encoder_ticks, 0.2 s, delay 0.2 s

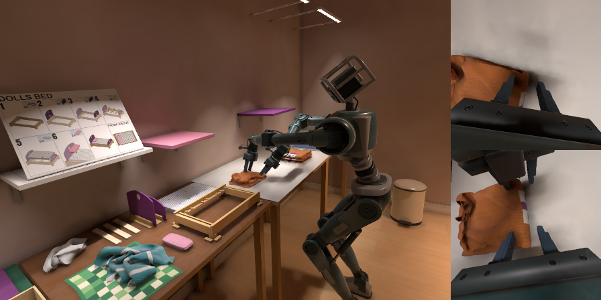R joints 93 -3 -115 90 -128 65 -67, 493 102 813, 59 11 -80, 0 -99 -14, 46. L joints 86 11 -101 59 77 -75 50, 618 96 813, 23 14 -96, 0 -99 -14, 46. Torso joints 323. Base. Camera -254 1430 1362, 60 -76 -25, -80 -60 -7
3102,2014,743,3074,588,2792,1281,46,3029,2177,899,2716,2926,1192,2619,46,323,0,0,2048

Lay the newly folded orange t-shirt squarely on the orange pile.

3086,2010,731,3062,572,2782,1287,46,3013,2172,897,2704,2916,1205,2617,46,323,0,0,2048
